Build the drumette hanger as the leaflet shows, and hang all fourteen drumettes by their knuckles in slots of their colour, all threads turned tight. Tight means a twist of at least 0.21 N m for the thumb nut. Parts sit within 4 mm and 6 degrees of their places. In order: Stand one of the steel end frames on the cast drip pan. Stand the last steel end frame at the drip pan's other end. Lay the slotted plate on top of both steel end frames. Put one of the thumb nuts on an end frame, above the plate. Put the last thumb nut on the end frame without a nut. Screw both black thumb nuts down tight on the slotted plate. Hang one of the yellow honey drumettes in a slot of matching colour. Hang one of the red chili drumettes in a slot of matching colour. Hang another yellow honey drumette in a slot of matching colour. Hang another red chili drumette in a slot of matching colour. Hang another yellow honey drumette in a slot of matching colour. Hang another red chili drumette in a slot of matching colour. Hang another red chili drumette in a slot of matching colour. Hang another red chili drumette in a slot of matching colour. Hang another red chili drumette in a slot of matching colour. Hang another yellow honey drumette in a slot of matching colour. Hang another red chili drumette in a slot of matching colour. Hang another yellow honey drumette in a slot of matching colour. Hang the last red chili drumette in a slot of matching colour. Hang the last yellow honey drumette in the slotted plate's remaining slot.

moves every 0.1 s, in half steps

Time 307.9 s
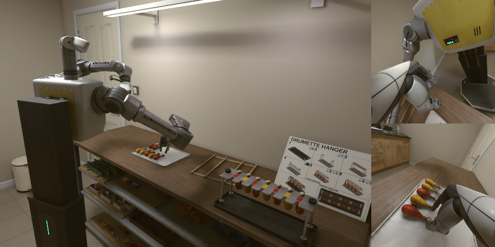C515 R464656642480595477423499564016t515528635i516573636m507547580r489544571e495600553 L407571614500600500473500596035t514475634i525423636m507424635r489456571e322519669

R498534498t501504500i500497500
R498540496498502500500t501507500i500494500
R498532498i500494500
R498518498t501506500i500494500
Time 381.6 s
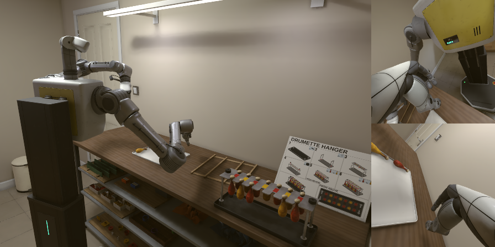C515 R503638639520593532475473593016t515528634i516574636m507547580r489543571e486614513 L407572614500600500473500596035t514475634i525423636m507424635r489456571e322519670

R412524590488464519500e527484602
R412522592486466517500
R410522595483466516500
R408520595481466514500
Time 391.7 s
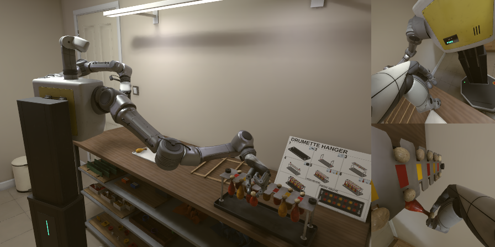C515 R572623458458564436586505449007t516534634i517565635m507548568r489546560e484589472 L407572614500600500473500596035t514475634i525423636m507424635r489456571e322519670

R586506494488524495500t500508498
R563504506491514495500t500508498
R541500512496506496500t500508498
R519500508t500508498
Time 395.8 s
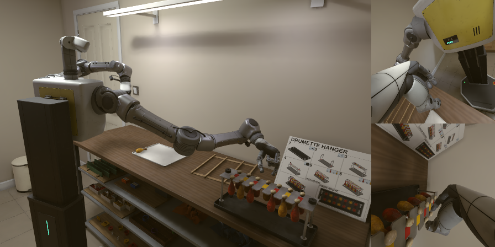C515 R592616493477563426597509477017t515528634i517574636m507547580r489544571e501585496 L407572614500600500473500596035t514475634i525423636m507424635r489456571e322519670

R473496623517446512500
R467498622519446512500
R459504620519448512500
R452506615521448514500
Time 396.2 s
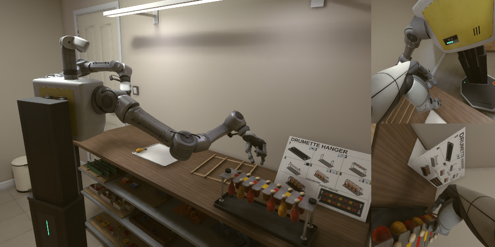C515 R587616519499571429597517516017t515528634i517574636m507547580r489544571e497590493 L407571614500600500473500596035t514475634i525423636m507424635r489456571e322519670

R446510611523450514500
R438512608524452516500e488522499
R429516603522454516500
R425518597522456518500
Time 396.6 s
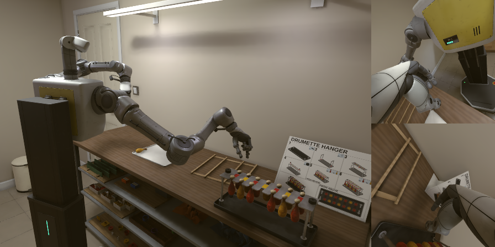C515 R577619539513580441586521547017t515528634i517574636m507547580r489544571e494594492 L407572614500600500473500596035t514475634i525423636m507424635r489456571e322519670

R420520594522460518500
R416522590522462520500
R412524586520464520500
R409524585518464520500
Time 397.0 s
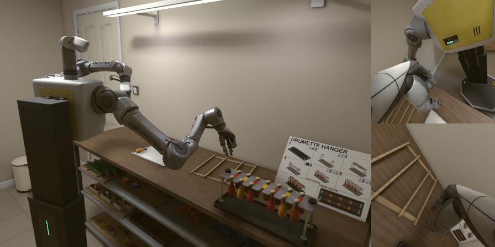C515 R559624561517590459563522575017t515528634i517574636m507547580r489544571e490601493 L407571614500600500473500596035t514475634i525423636m507424635r489456571e322519670

R407524583516466521500
R405524581514466521500
R403524579514468521500
R403524577514468521500
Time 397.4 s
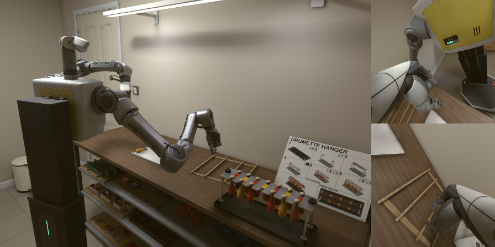C515 R540629578514595471540521589017t515528634i517574636m507547580r489544571e487606497 L407571614500600500473500596035t514475634i525423636m507424635r489456571e322519670

R403522577512470521500
R400522575510470521500
R400522575508470521500
R401522577508470521500
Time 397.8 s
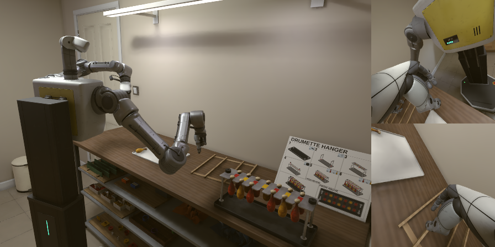C515 R523634592507598479521519596017t515528634i517574636m507547580r489544571e486611504 L407571614500600500473500596035t514475634i525423636m507424635r489456571e322519670

R401522577508470519500e489528559
R401522577506470520500
R401520577506472520500
R401518579504472518500
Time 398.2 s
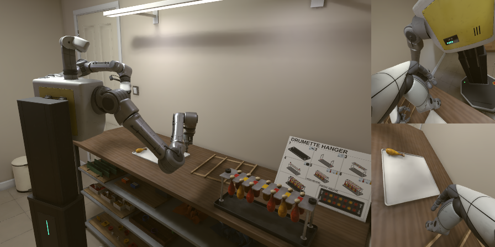C515 R501639610496599484495516599017t515528634i517574636m507547580r489544571e484616515 L407571614500600500473500596035t514475634i525423636m507424635r489456571e322519670

R401518579503470516500
R401518579503470516500e483522580
R401516579503472516500e478520584
R403516579503472516500e476516587
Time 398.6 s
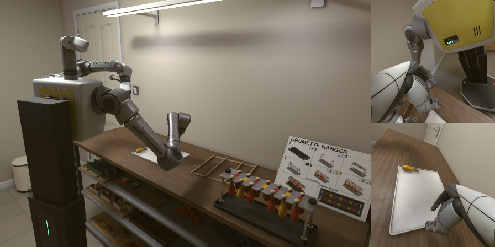C515 R481643627489598484473513595017t515528634i517574636m507547580r489544571e481620531 L407572614500600500473500596035t514475634i525423636m507424635r489456571e322519669

R403516577503470514500e476510587
R403516577501470514500e474508591
R403516579501470512500e470504593
R403516579503472512500
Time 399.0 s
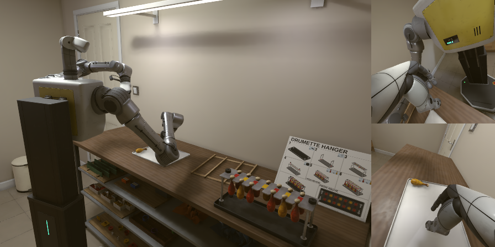C515 R461647643483597481452509587017t515528634i517574636m507547580r489544571e476622549 L407572614500600500473500596035t514475634i525423636m507424635r489456571e322519669

R403518579503472510500
R403518577503472510500
R405520577503470510500
R412522570503472508500
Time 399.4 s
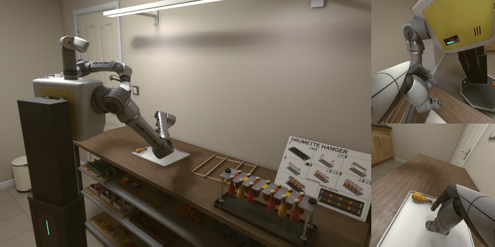C515 R441652660480596478434504575017t515528634i517574636m507547580r489544571e468620568 L407571614500600500473500596035t514475634i525423636m507424635r489456571e322519669

R423522561503478506500
R442522548502484504500
R461522530502488502500
R479516514
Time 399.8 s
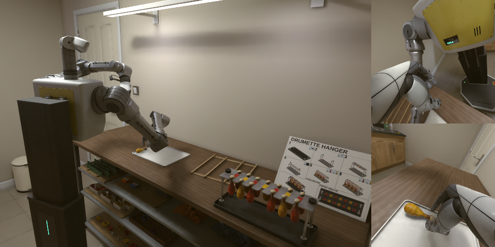C515 R429657670481595476424501565017t515528634i517574636m507547580r489544571e461617581 L406572614500600500473500596035t514475634i525423636m507424635r489456571e322519669

R492506505
hold
R500498498
hold
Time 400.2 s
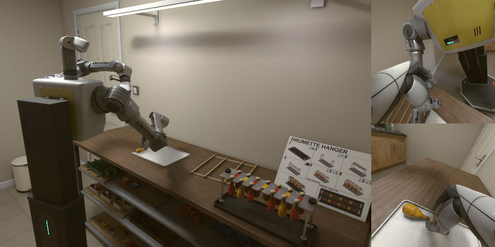C515 R428658671481595476424501565017t515528634i517574636m507547580r489544571e460617582 L407571614500600500473500596035t514475634i525423636m507424635r489456571e322519669

hold
hold
R500498498
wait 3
R502512500500498502500
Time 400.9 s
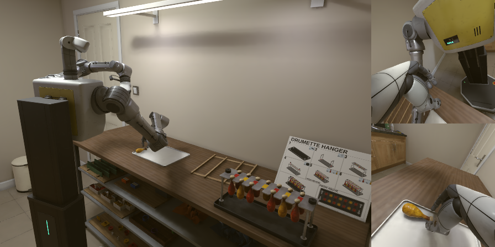C515 R428658671481595476424501565017t515528634i517574636m507547580r489544571e460617582 L407571614500600500473500596035t514475634i525423636m507424635r489456571e322519669

R504524502t500502500i499498500
R502528500t501505500i500495500
R500522498i500494500
R500512498502500500500t501504500i501494500
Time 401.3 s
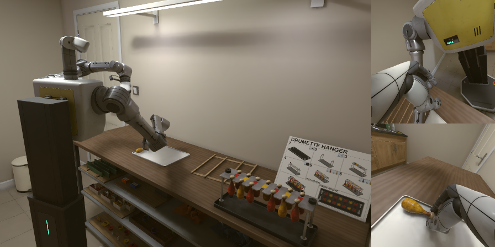C515 R429664672480595476423500564010t515532634i517569636m507547580r489544571e459617583 L407572614500600500473500596035t514475634i525423636m507424635r489456571e322519669

Rt500504500i500494500
Ri500494500
Rt500501500i500497499
Rt500505498i501493497m500500498r500500499
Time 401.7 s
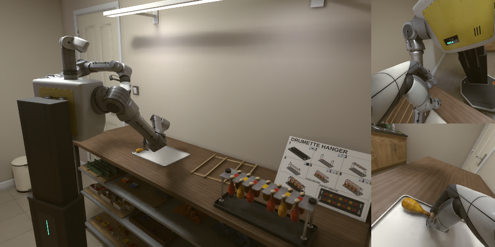C515 R429664672480595477423500564008t516533635i517566636m507547580r489544571e459617582 L407571614500600500473500596035t514475634i525423636m507424635r489456571e322519669

Rt501508497i502491496m500500496r500500497
Rt500509498i501493498
Rt501510498i501493499m500500497r500500497
Rt501509498m500500497r500500497
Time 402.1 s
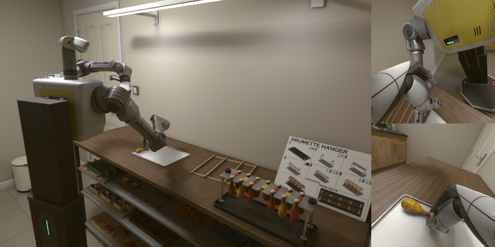C515 R429664672480595477423500564006t516533634i517565636m507547576r489544567e459617582 L407571614500600500473500596035t514475634i525423636m507424635r489456571e322519669

Rt500508498i501492498m500500497r500500497
Rt500508498m500500497r500500497
R496492496509500493500t500508498m500500497r500501497
R495482494521500484500
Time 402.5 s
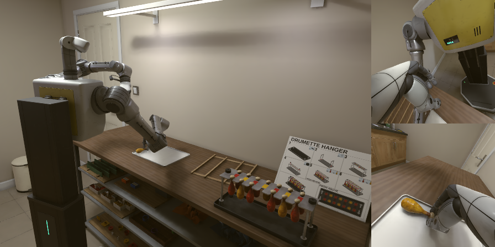C515 R429663672483597481423500564006t516533634i517565636m507548572r489544564e459618581 L407572614500600500473500596035t514475634i525423636m507424635r489456571e322519669

R493470491534500473500t500509498m500500497r500501497e504528455
R491462487543500464500e501532446
R489460487549500461500t500509497m500500497r500501498e499532442
R489460489548500459500t500509497m500501497e495530444
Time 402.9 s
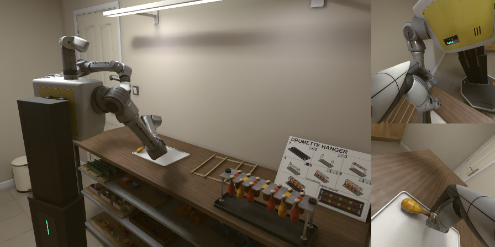C515 R429657671505600506423500564007t516533634i517564636m507548570r489545561e460624570 L407571614500600500473500596035t514475634i525423636m507424635r489456571e322519669

R491462489545500462500t500509497r499501499e491528451
R491462489541500466500t500509498
R491454489537500470500
R491448489534500473500
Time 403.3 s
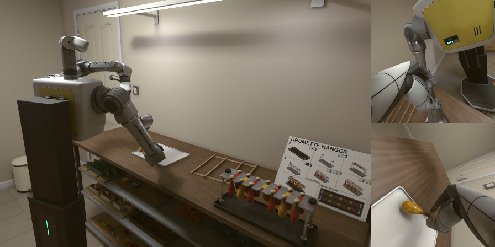C515 R428646670531587537424499564007t516533634i517564636m507549568r488546560e458629560 L407572614500600500473500596035t514475634i525423636m507424635r489456571e322519670

R501452488524502480500t500509498
R519462488515506489500t500509498
R551472483510514497500t500509497
R580478475508522501500t500509497
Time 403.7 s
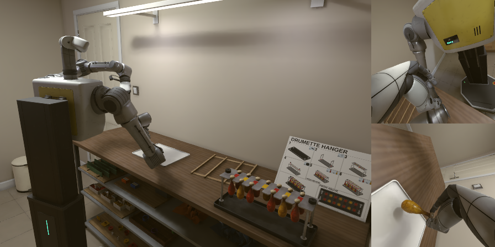C515 R435639667539581544428497569007t516533634i517564636m507549568r488546560e459631555 L406571614500600500473500596035t514475634i525423636m507424635r489456571e322519670

R601484467508528503500t500509497e518506450
R613488459508530503500t500509498e515508444
R616492455508534501500t500509498
R616492453508534499500t500509498
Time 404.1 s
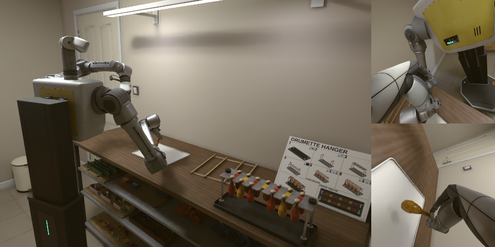C515 R456637660546579540443492581007t516533634i517564636m507549568r488546560e462632543 L407571614500600500473500596035t514475634i525423636m507424635r489456571e322519669

R612492452510536499500t500509498
R612492450510536499500t500509498
R611492446510536497500t500509498
R609492444510536497500t500509497
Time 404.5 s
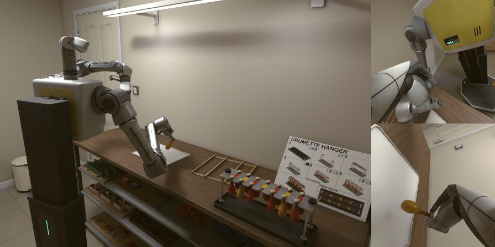C515 R483635648556577532467485593007t516533634i517564636m507549568r488546560e463633531 L407571614500600500473500596035t514475634i525423636m507424635r489456571e322519669

R607492440510538497500t500509497e480510462
R605492436510538495500t500509497
R602490432507540493500t500509498
R600488431507540493500t500509498
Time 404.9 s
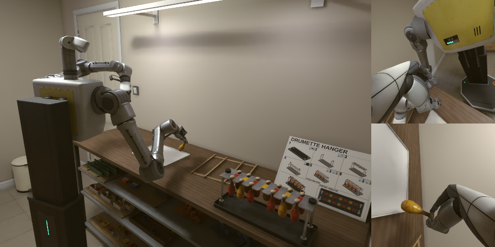C515 R505633634565573520493479598007t516533634i517564636m507549568r488546560e460634523 L407571614500600500473500596035t514475634i525423636m507424635r489456571e322519670

R598486427507540491500t500509498
R595486423507540491500t500509498
R589482418507540491500t500509498
R582480414507542491500t500509498
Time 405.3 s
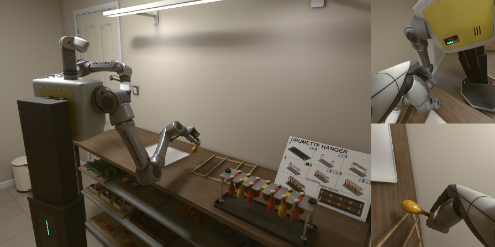C515 R525630617572569505518474595007t516533634i517564636m507549568r488546560e456635518 L407572614500600500473500596035t514475634i525423636m507424635r489456571e322519670

R576478409505542489500t500509497
R569476403503542490500t500509497
R561472398503540490500t500509497
R555468395501540490500t500509498
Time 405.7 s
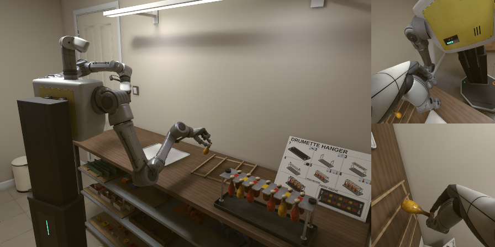C515 R538625599575565489540469587007t516533634i517564636m507549568r488546560e453637515 L407572614500600500473500596035t514475634i525423636m507424635r489456571e322519670

R548468391501540490500t500509498
R542466390499542490500t500509498
R534464388499540492500t500509498
R528464387499540492500t500509498
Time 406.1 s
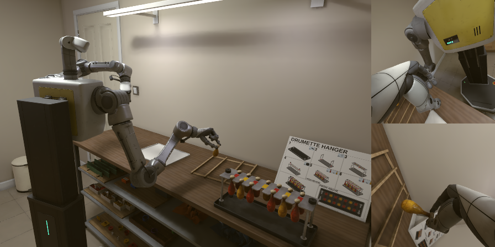C515 R548618572572561466562465571007t516533634i517564636m507549567r488546560e451637512 L407572614500600500473500596035t514475634i525423636m507424635r489456571e322519670

R523464383497538492500t500509498
R519462382497538494500t500509497
R515460382497538494500t500509497
R511462382498538496500t500509497e512492483
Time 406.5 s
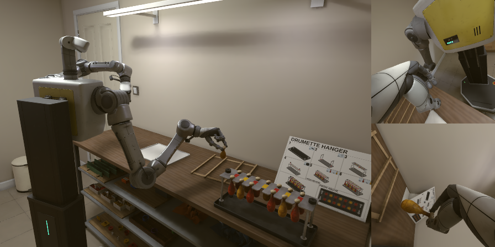C515 R552610547563557448577463553007t516533634i517564636m507549567r488546560e450637509 L407571614500600500473500596035t514475634i525423636m507424635r489456571e322519670

R507464381496536496500t500509498
R505464379496536498500t500509498
R503464379496538498500t500509498
R501464379496538498500t500509498
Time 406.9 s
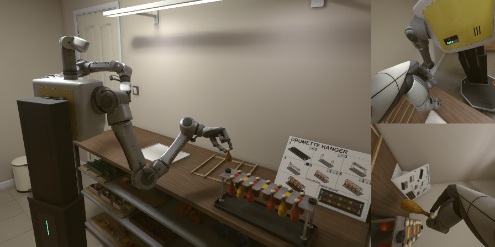C515 R553603521549555432587463533007t516533634i517564636m507549567r488546560e453634504 L407571614500600500473500596035t514475634i525423636m507424635r489456571e322519670

R499468380498536500500t500509498e520484478
R497470378498536502500t500509498e522482474
R497472376498538504500t500509498e526480476
R499476376498540504500t500509497e528480481
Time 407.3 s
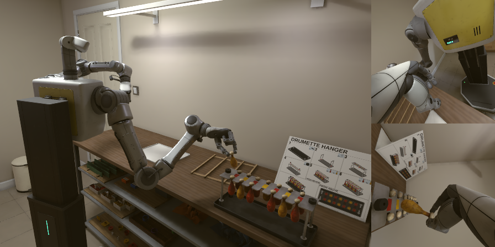C515 R552597495529555422593464510007t516533634i517564636m507549567r488546560e456631498 L407571614500600500473500596035t514475634i525423636m507424635r489456571e322519670

R503484375501542506500t500509497e533476483
R507494375503544510500t500509497e539474484
R517508382505546514500t500509498
R528528393508546517500t500509498
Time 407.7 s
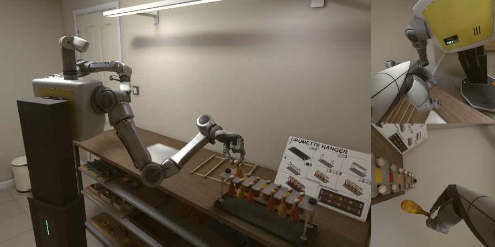C515 R554597470500558419594471479007t516533634i517564636m507549567r488546560e464626495 L407571614500600500473500596035t514475634i525423636m507424635r489456571e322519670

R543552418512546519500t500509498
R555570445516542521500t500509498
R566584476518536520500t500509498
R570590500518530520500t500509498
